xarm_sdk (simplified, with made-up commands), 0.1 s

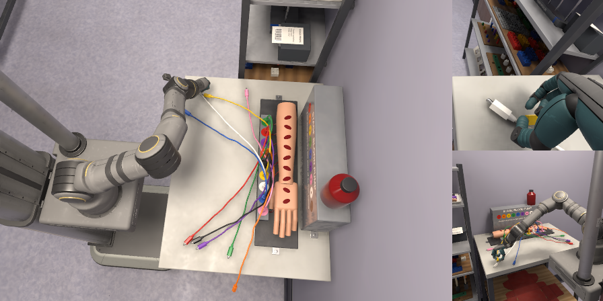R 327 436 845, -13 15 -98, 77 64 0, 6, tips 15 26 90, 15 52 91, 5 36 63. Base. Camera 486 -191 1901, -4 35 -94, 100 8 -1
arm.set_servo_cartesian([327.0, 436.2, 844.9, -179.9, -11.7, 129.7])
arm.set_gripper_position(58)
arm.move_thumb(14.6, 26.3, 90.4)
arm.move_index(14.9, 52.4, 91.3)
arm.move_middle(5.4, 36.4, 62.6)
base.move(0.0, 0.0, 0.0)

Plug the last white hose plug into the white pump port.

arm.set_servo_cartesian([322.4, 438.2, 824.6, -182.8, -18.2, 130.5])
arm.move_thumb(14.5, 26.2, 90.4)
arm.move_index(14.8, 52.3, 91.3)
arm.move_middle(5.4, 36.2, 62.6)
base.move(0.0, -0.1, 0.0)
